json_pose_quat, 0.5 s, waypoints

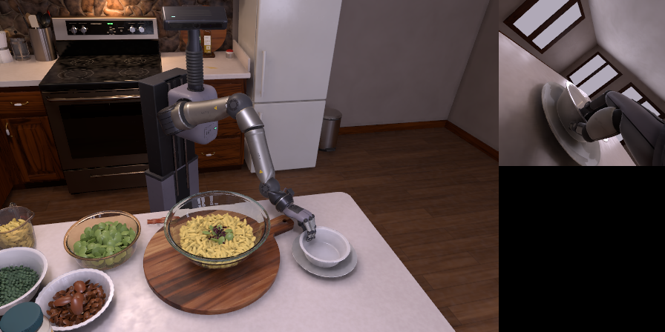R 685 -225 40, 49 -10 -87, 85 -16 50, 0, tips 14 31 104, 18 44 106, 2 42 105, -10 43 101. Camera 946 -1073 827, -43 73 -53, 85 53 4
{"arm": {"position": [0.685, -0.225, 0.040], "rotation": [0.202, 0.744, 0.617, 0.160], "gripper": 0.000, "thumb": [0.014, 0.031, 0.104], "index": [0.018, 0.044, 0.106], "middle": [0.002, 0.042, 0.105], "ring": [-0.010, 0.043, 0.101]}}

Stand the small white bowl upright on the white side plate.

{"arm": {"position": [0.685, -0.225, 0.039], "rotation": [0.202, 0.744, 0.616, 0.160], "gripper": 0.027, "thumb": [0.012, 0.019, 0.104], "index": [0.018, 0.060, 0.105], "middle": [0.002, 0.058, 0.105], "ring": [-0.010, 0.056, 0.102]}}
